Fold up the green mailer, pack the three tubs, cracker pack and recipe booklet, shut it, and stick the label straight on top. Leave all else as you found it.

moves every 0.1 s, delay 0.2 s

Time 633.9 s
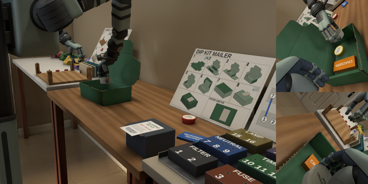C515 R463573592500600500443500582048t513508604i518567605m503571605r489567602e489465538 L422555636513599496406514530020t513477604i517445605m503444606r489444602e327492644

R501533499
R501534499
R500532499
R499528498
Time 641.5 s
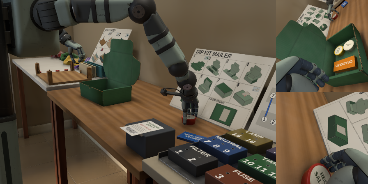C515 R553597519500600500540500592073t512497605i517582606m503582605r490583602e506493481 L423555636513599496406514530020t513477604i517445605m503444606r489444602e327492644

Rt500504500i500496500m500495500r500496500
Rt500504500i500496500m500495500r500496500
Rt500504500i500496500m500495500r500496500
Rt500504500i500496500m500495500r500496500
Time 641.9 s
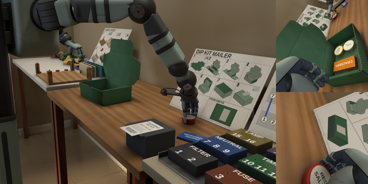C515 R553597519500600500540500592063t512502605i517577606m503576605r490578602e506493481 L422555636513599496406514530020t513477604i517445605m503444606r489444602e327492644

Rt500504500i500496500m500495500r500495500
Rt500504500i500496500m500495500r500495500
Rt500499500i500496500m500500499r500495500
Ri500496500m500501500r500495500
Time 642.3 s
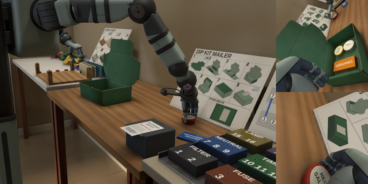C515 R553597519500600500540500592054t513505605i517573606m503571606r490573602e506493481 L423555636513599496406514530020t513477604i517445605m503444606r489444602e327492644

Ri500496500r500495500
Ri500496500r500495500
Rt500506500i500498500m500498500r500498500
Rt501517499i500494499m500495499
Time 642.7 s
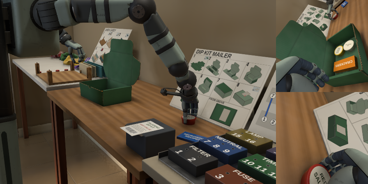C515 R553597519500600500540500592055t513503605i517569606m503572605r490567602e506493481 L423555636513599496406514530020t513477604i517445605m503444606r489444602e327492644

R499498500t501527497i500489498m500492498
R499493500t501526497i500486498r500495499e498495496
R499486500t501526495i500483497m500490498
R499477499
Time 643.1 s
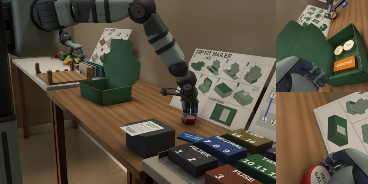C515 R553596519500600500540500592049t513508605i518568605m503570605r490567602e506493481 L423555636513599496406514530020t513477604i517445605m503444606r489444602e327492644

R499471499
R499468500
R499471500
R499481500
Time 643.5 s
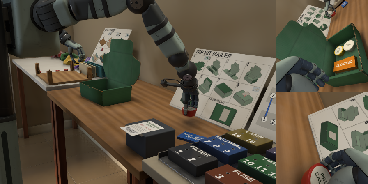C515 R553587519500600501540500592048t513508604i518567605m503570605r490566602e505486479 L423555636513599496406514530020t513477604i517445605m503444606r489444602e327492644

hold
hold
hold
R493482505500499499500
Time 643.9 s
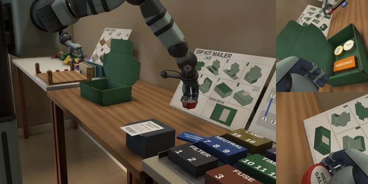C515 R553580519500600500540500592048t513508604i518567605m503570605r490565602e503479477 L422555636513599496406514530020t513477604i517445605m503444606r489444602e327493644

R484467511500497499500
R472470521500495500500
R462486528499493501500t500526496m501491499
R459496532499492500500e498486511
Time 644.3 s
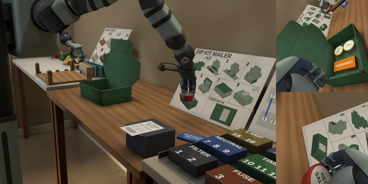C515 R549572522501600500537499593048t513508604i518567605m503569605r490565602e501473477 L423555636513599496406514530020t513477604i517445605m503444606r489444602e327492644

R458498533500492500500
R458497532501492500500
R458497531500492500500
R458497531500492500500
